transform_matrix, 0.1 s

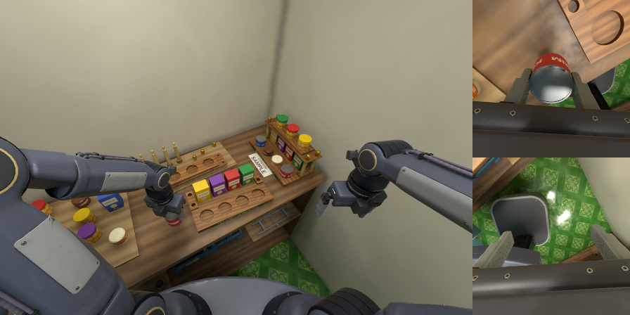R 310 -288 233, 0 0 -100, 0 -100 0, 110. L 357 226 108, 0 0 -100, -21 -98 0, 53. Base. Head 1 46. Camera 52 1 726, 69 1 -73, 1 -100 0
right matrix: 1.000 0.000 -0.002 0.310 0.000 -1.000 -0.001 -0.288 -0.002 0.001 -1.000 0.233; gripper: 0.110
left matrix: 0.977 -0.213 0.001 0.357 -0.213 -0.977 0.002 0.226 0.001 -0.002 -1.000 0.108; gripper: 0.053
base: 0.000 0.000 0.000
head: 0.013 0.811

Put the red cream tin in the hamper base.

right matrix: 1.000 0.000 0.000 0.310 0.000 -1.000 -0.001 -0.288 0.000 0.001 -1.000 0.232
left matrix: 0.987 -0.158 -0.002 0.382 -0.158 -0.987 -0.002 0.173 -0.001 0.002 -1.000 0.107; gripper: 0.043
